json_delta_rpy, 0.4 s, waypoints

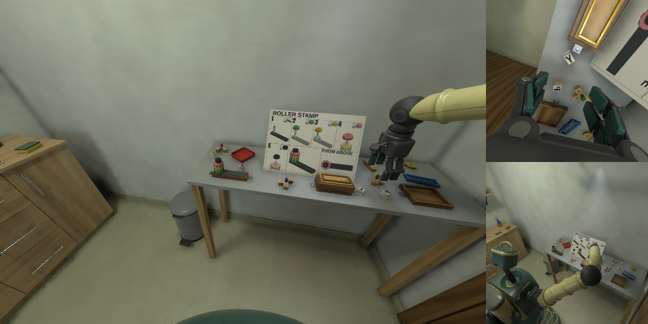R 656 -493 936, 9 -19 -98, 100 0 9, 74. Camera 137 5 1317, 81 5 -58, 6 -100 0

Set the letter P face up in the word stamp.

{"arm": {"position": {"x": 9.4, "y": -56.6, "z": -51.7}, "rotation": {"roll": -9.9, "pitch": 4.8, "yaw": 13.9}, "grip": 0.62}}
